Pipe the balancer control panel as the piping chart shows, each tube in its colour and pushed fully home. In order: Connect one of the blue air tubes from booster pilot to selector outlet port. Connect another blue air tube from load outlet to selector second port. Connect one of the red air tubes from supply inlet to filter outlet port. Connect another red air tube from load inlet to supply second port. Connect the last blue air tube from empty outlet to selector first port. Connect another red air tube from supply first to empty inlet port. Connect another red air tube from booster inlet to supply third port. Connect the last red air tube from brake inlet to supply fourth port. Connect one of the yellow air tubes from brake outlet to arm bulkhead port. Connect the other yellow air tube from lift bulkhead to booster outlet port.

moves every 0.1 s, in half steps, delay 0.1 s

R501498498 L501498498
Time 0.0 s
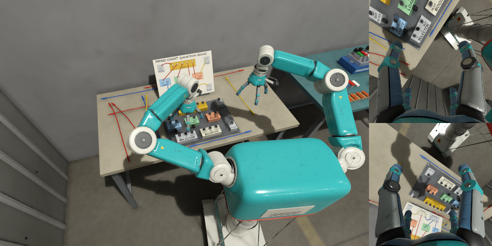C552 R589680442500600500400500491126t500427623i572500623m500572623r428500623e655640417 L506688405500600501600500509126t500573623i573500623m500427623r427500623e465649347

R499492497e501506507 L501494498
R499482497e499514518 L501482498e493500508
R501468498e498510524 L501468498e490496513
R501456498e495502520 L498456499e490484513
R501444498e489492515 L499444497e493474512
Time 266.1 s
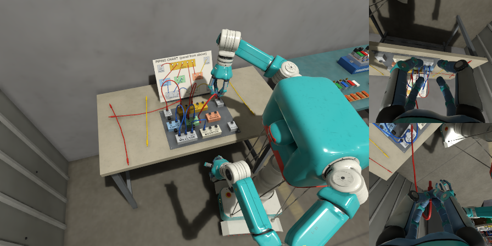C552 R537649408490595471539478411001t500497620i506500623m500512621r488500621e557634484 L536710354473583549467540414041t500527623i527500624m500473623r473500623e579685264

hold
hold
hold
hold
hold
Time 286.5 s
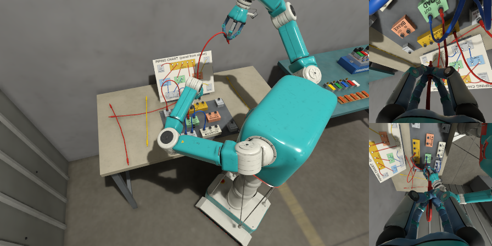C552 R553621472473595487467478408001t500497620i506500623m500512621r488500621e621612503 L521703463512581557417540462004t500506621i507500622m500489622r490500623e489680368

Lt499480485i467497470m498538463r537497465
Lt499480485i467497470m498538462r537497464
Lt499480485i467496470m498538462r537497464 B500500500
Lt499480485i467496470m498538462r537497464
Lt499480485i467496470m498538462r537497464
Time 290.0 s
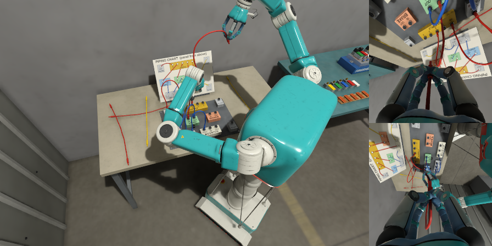C552 R553621472473595487467477408001t500497620i506500623m500512621r488500621e621612503 L521688463513581557417540462004t500507622i507500622m500489622r490500623e489672370

Lt499481486i469495473m497538461r537496463 B500500499
Lt499481486i469495473m497538461r537496463 B503500489
Lt498481486i469495473m497538461r537496463 B508500472
Lt498481487i469495474m497538462r537496464 B512499456
R500500506 L501500504t498482487i469495474m497538462r537496464 B514498446
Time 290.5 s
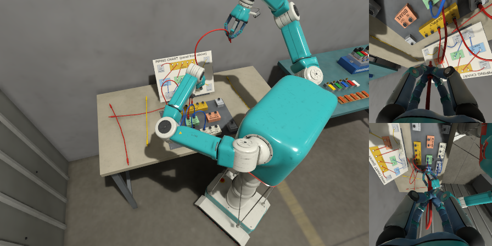C552 R558621477472595489459478411001t500497620i506500623m500512621r488500621e628612504 L525688471517581556414540469004t500507622i507500622m500489622r490500622e485672382

Lt498482487i469495474m497538462r537496464 B516496444
Lt498482487i469495474m497538462r537496464 B515494451
Lt498482487i469495474m497538462r537496464 B513492466
Lt498482487i469495474m497538462r537496464 B508490484
L498496496t498482487i469495474m497538462r537496464 B503489499
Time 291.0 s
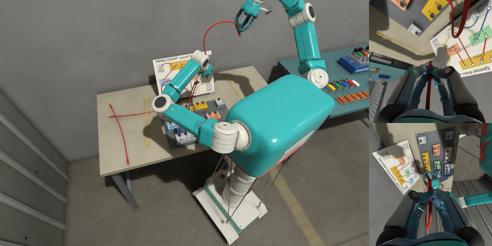C552 R569622491470595494443477421001t500497620i506500623m500512621r488500621e643612502 L536688491527581551409540485004t500507622i507500622m500489622r490500622e480672410

Lt498482487i469495474m497538461r537496464
Lt498482487i469495474m497538461r537496464
R503496495 L504496498t498482487i469494474m497538461r537496464
Lt498482487i469494474m497538461r537496464
Lt498482487i469494474m497538461r537495464
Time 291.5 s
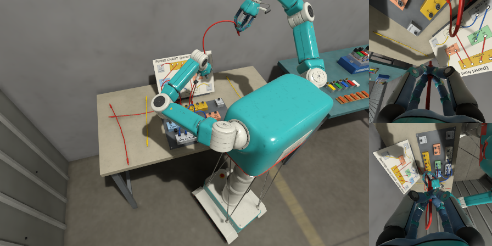C552 R568621491470595494444477420001t500497620i506500623m500512621r488500621e642612503 L534688490527581552409540485004t500507622i507500622m500489622r490500622e479672409

Lt498482487i469494474m497538461r537495463
Lt498482487i469494474m497538461r537495463
Lt498482487i469494474m497538461r537495463
Lt498482487i469494474m497538461r537495463
Lt498482487i469494474m497538461r537495463 B499500501
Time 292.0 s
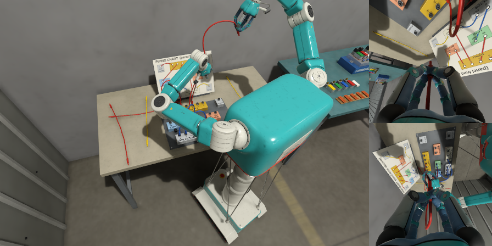C552 R568621491470595494444477420001t500497620i506500623m500512621r488500621e641612503 L534688490527581552409540485004t500507622i507500622m500489622r490500622e479672409

Lt498482488i470494475m497538461r537495464 B490500506
Lt498482488i470494475m497538461r537495464 B473500515
Lt498482488i470494475m497538461r537495464 B460501517
Lt498482488i470494475m497538461r537495464 B456503515
Lt498482488i470494475m497538461r537495464 B461503519
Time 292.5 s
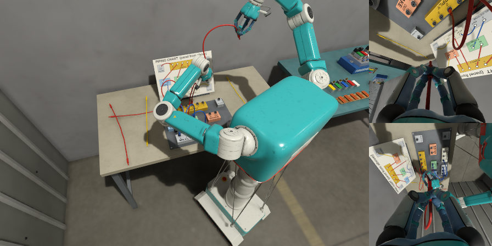C552 R572621477470595493449478417001t500497620i506500623m500512621r488500621e645612495 L538687475524581553410539480004t500507622i507500622m500489622r490500622e487671392

Lt498482488i470494475m497538461r537495464 B473504518
Lt498482487i470494475m497538461r537495463
Lt498482487i470494475m497538461r537495463
Lt498482488i470494475m497538461r537495464
Lt498482488i470494475m497538461r537495464
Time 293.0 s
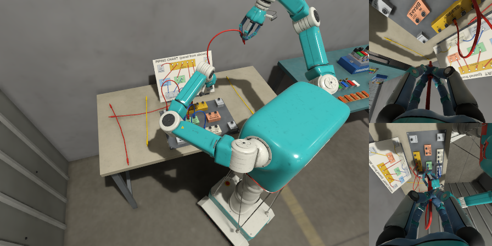C552 R572622473471595491451477416001t500497620i506500623m500512621r488500621e645612491 L538688469522582553411540476004t500507622i507500622m500489622r490500622e491672383

Lt498482488i470494475m497538461r537495464
Lt498482487i470494475m497538460r537495463
Lt498482487i470494475m497538460r537495463
Lt498482487i470494475m497538460r537495463
Lt498482488i470494476m497538461r537495464
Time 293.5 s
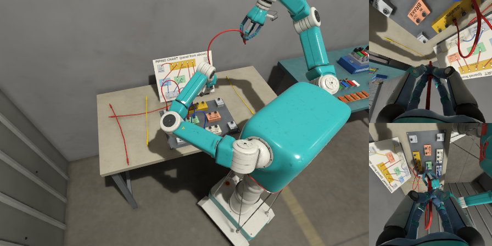C552 R572622472471595491451477416001t500497620i506500623m500512621r488500621e645612491 L539688468522581554411540476004t500507622i507500622m500489622r490500622e491672382

Lt498483488i470494476m497538461r537495464
Lt498483488i470494476m497538461r537495464 B500500500
Lt498483488i470493476m496538461r537495464
Lt498483488i470493476m496538461r537495464
Lt498483488i470493476m496538461r537495464
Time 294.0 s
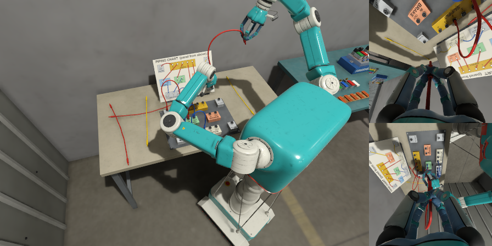C552 R572621471471595491451477416001t500497620i506500623m500512621r488500621e645612491 L539688468522581554411540477004t500507622i507500622m500489622r490500622e491672382

Lt498483488i470493476m496538461r537495464
Lt498483488i470493476m496538461r537495464
R497504500 L495498496t498483488i470493476m496538461r537495464
R482524503500506503500 L480502483497496500500t498483488i470493476m496538461r537495464
R462548507498512506500 L462506471496490502500t498483488i470493476m496538461r537495464
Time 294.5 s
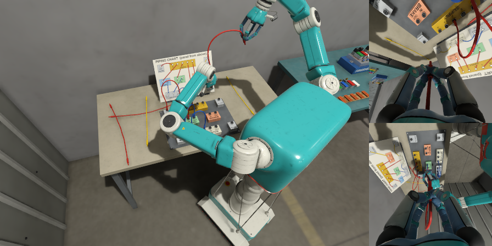C552 R571624472470595492450477416001t500497620i506500623m500512621r488500621e644614491 L537688467521582553411539475004t500507622i507500622m500489622r490500622e490672381

R444572513498516509500 L443508459494486500500t498483488i470493476m496538461r537495464
R432586516498520512500 L431510452492486501500t498483488i470493476m496538461r537495464
R429592516498522512500 L426512448492484501500t498483488i471493476m496538461r537495464
R429594516500522513500t500518486i468500471m500474480r526500480e476540513 L425512447493484502500t498483488i471493476m496538460r537495463
R429592516500522513500t500520484i465500467m500471477r529500477e474538509 L426512445492484501500t498483488i471493476m496538460r537495463
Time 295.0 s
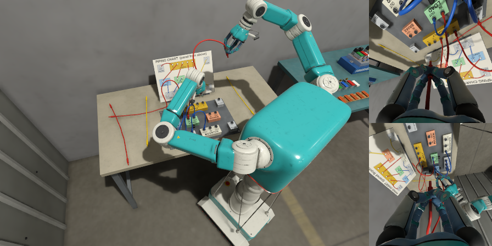C552 R552647477460592497439471427001t500497620i506500623m500512621r488500621e639625496 L519692455513585551416537461004t500507622i507500622m500489622r490500622e483673366

R429592516500520513500t500522481i463500462m500468473r532500473 L426512445492484501500t498483488i471493476m496538460r537495463
R429592516501520511500 L426512448492484501500t498483488i471493476m496538460r537495463
R429592516501522511500 L426514448492484501500t498483488i471493476m496538460r537495463
R429592516502522513500 L426516451492482501500t498483488i471493476m496538460r537495463
R430594517502522513500 L428522452490482499500t498483488i471493476m496538460r537495463
